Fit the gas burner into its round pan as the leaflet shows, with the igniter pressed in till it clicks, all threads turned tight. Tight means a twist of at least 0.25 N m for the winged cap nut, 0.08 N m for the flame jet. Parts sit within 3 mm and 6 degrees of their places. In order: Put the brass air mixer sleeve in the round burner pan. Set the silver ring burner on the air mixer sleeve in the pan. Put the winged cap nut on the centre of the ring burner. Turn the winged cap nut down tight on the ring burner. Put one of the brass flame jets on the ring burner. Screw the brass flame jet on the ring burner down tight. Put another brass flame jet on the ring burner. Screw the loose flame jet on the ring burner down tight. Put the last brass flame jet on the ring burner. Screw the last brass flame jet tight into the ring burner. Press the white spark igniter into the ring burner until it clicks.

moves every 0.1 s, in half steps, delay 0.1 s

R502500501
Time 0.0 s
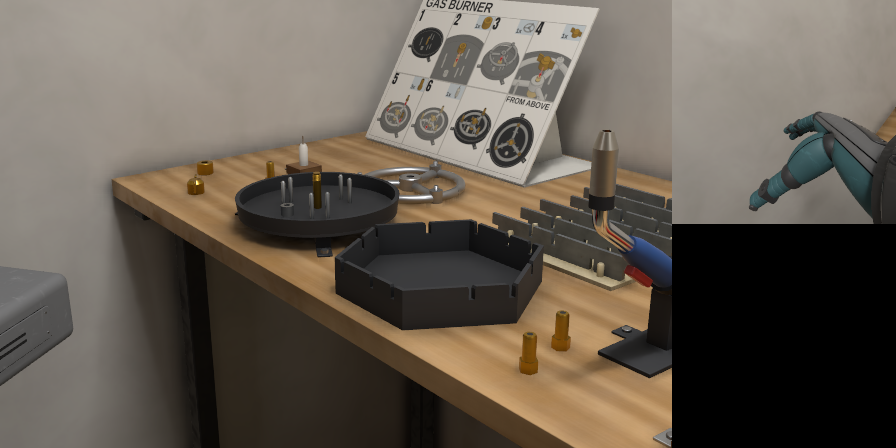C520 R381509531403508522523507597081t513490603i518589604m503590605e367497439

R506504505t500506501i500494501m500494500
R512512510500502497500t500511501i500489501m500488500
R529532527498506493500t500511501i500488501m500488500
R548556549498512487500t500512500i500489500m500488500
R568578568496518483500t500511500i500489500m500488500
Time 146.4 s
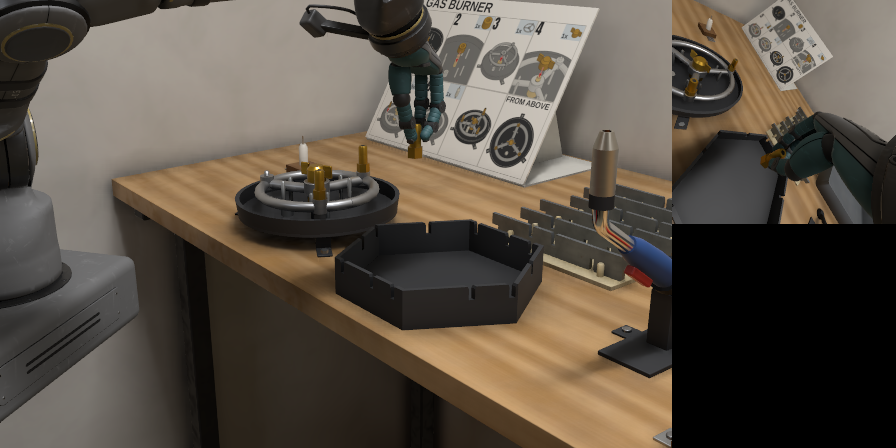C520 R519558490500600499549501587004t513529604i518549606m504543605e439517430

R436500590502410501500
R436500590502410501500
R435500589500410500500
R435500589500410500500e565534550
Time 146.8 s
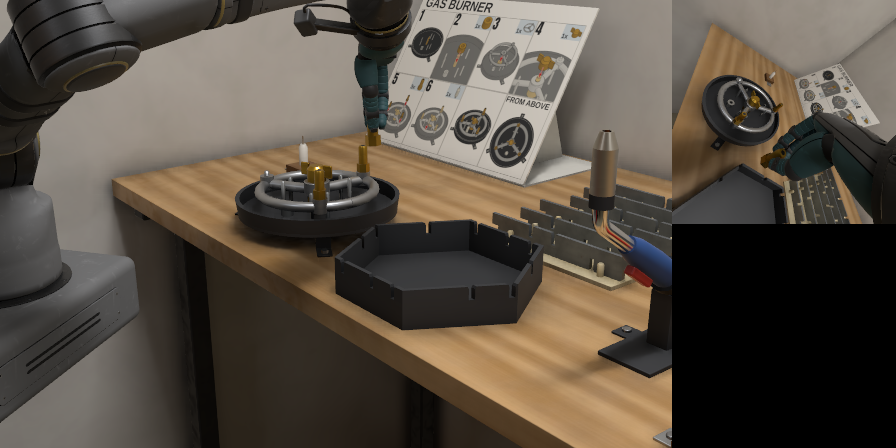C520 R507558505500600500496500600004t513529604i518549606m504543605e449524433

R435500589500410500500
R436500590500412500500
R436500590500412500500
R436502590499412502500
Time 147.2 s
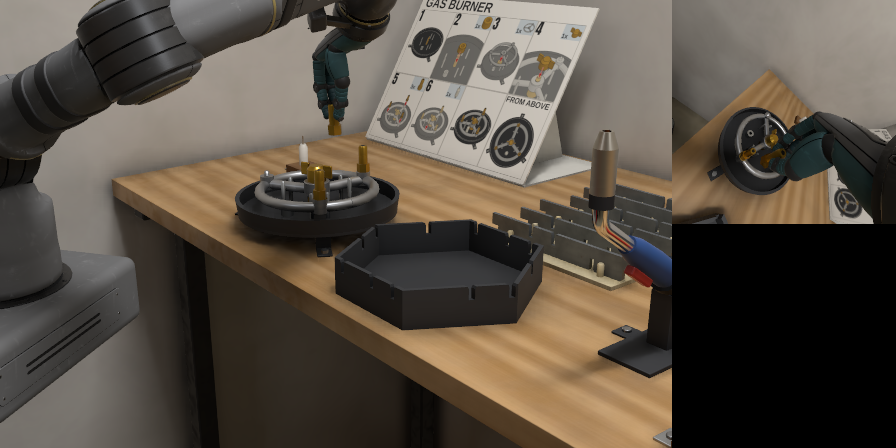C520 R495558522501600500440501580004t513529604i518549606m504543605e460528445

R435508589499412502500
R435518589499410502500
R435542589502412501500t502510497m500500499e534536611
R436564587502412501500
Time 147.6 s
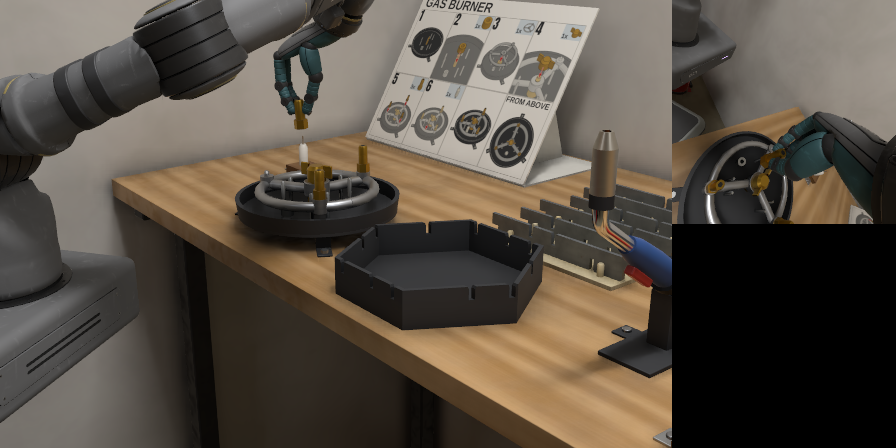C520 R484563537500600500407500537004t513529604i518549606m503543604e467531464

R440580583500418500500
R446580572500426500500
R460560553500446500500
R476538532501468498500
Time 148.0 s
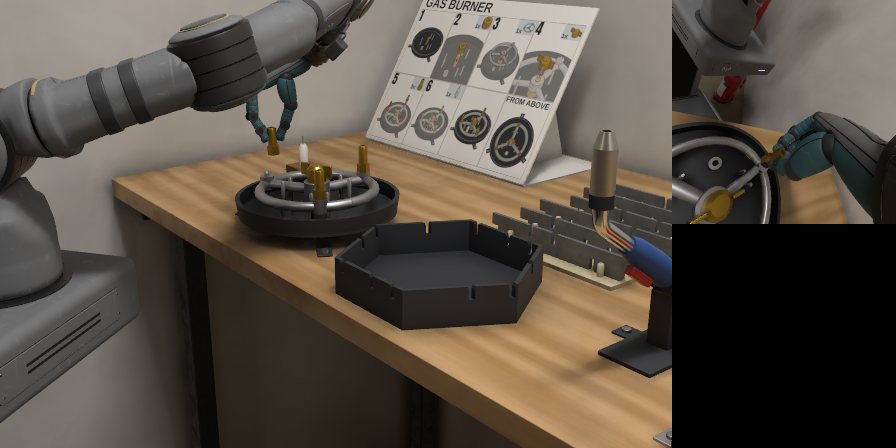C520 R475575548500600500400500499004t513529604i518549606m503544604e469538482

R488518514501486498500
hold
hold
hold
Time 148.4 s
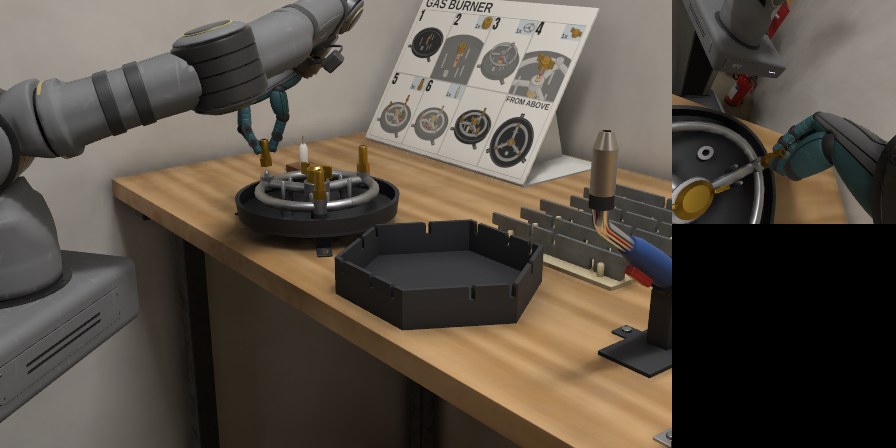C520 R474577550500600501400500493004t513529604i518549606m503544604e469539484

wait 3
Ri499490496m500499501
hold
hold
R502500501495500503500e495492512
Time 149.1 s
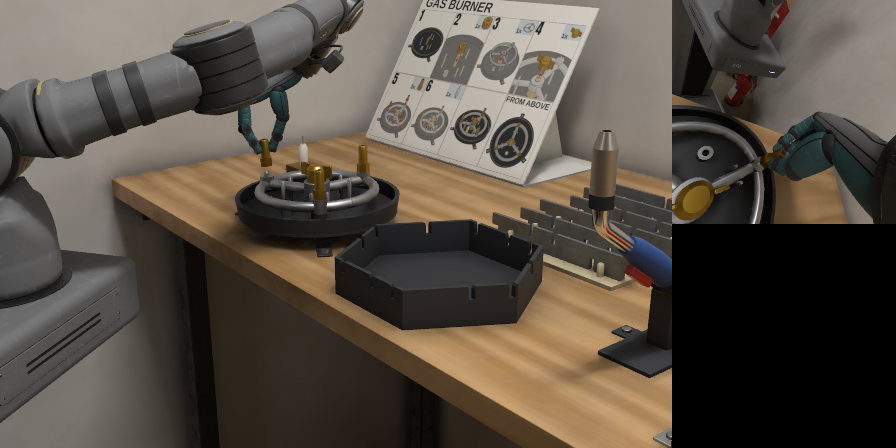C520 R474577550500600501400500493004t513529604i518549605m503543605e469539484

R503500503492500506500e493490520
R503502503491500508500
R503506503491500508500
R500512503
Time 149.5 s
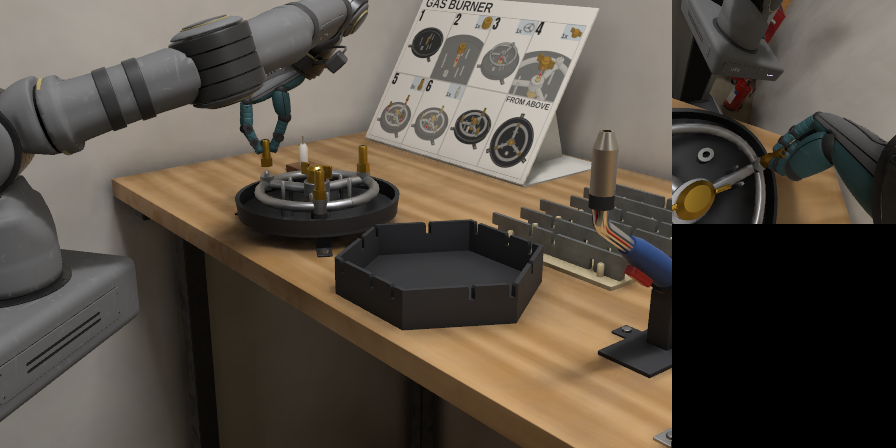C520 R474578550496600495400495493004t513529604i518549605m503543605e468538487

R502514501
R500512500
R500508500
R500506500
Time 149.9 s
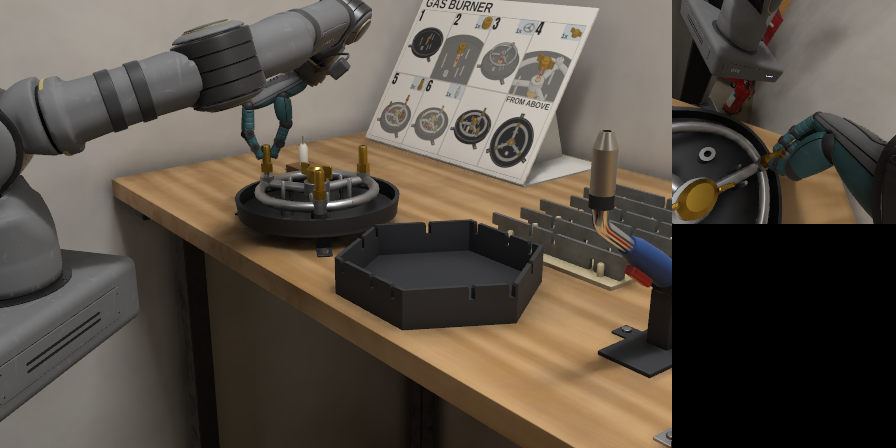C520 R474579550495600494400495493004t513529604i518548605m503543605e468539488

hold
hold
R500502500500520500500t503514495i499488495m500498498
R501500498500546500500t503515495i499487494
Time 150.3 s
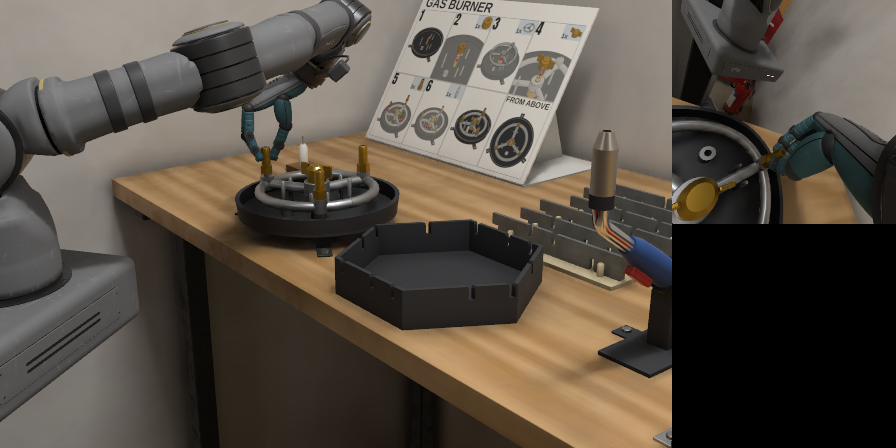C520 R474580550495600495400495499004t512530604i518548605m503543605e468540488

R503500500500580500500i499486495m500497499
R503500497500606500500t504515495
R503500497502624501500
R501500496502630501500i497485493
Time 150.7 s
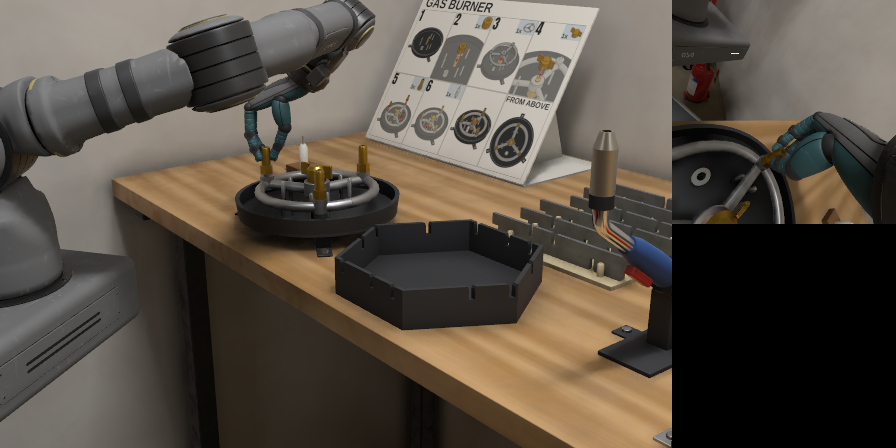C520 R475580550494600498413496549002t511531604i520548606m503542605e469535471

R501500496502630501500
R501500496502630501500t506514495i498486494
R500500497502630501500
R500500497502630501500i500486494m500501500
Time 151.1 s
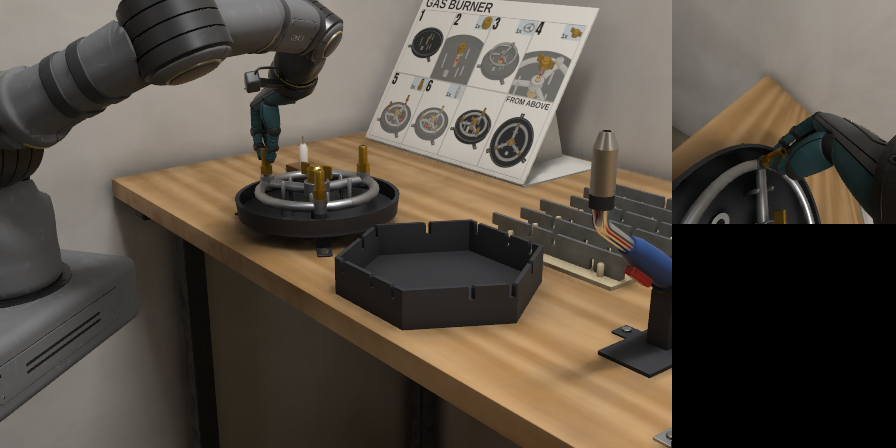C520 R475580550494600503473495596002t512531604i518549606m503541604e459521453

R498500496502628501500
R498500496501626498500i498484493e336354578
R498500496501608498500
R498500499501586498500i498485494
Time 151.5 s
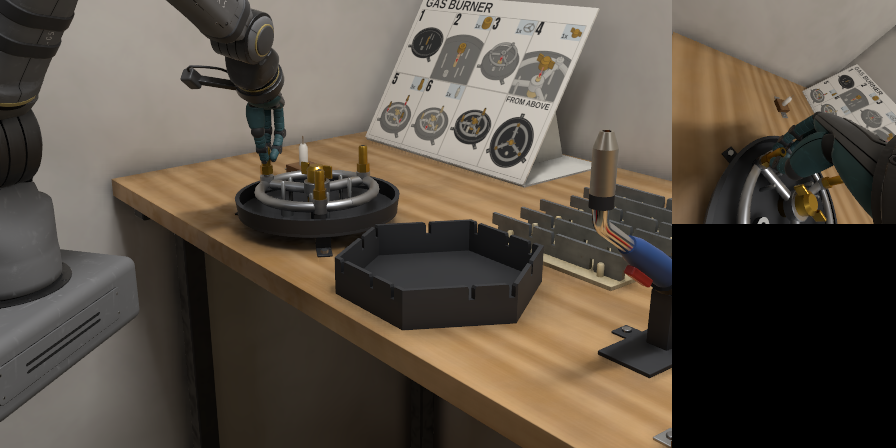C520 R474580549498600507545495589002t512531604i517550606m503541604e433496462

R500502497500570500500e383456597
R498502499499564502500
R497502497499562502500
R497500497500562500500
